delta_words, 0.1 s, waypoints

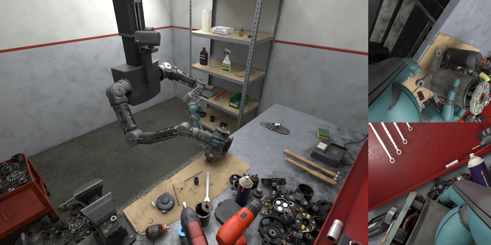R 199 715 889, 88 39 27, 37 -20 -91, 87, tips 7 -6 123, 19 100 126, 4 93 126, -13 94 121. L 96 676 1041, 26 -29 -92, -7 -96 29, 96, tips 15 36 106, 21 -130 107, 4 -130 108, -13 -131 104. Base. Camera 1768, -1 56 83, 100 2 0

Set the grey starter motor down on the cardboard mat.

R down 2 near 1 tipleft 1 close 15t508540501i502482504m501489499r501495500 L right 1 near 1 tipaway 0t500500500i500500500m500500501r500500500 B500500500
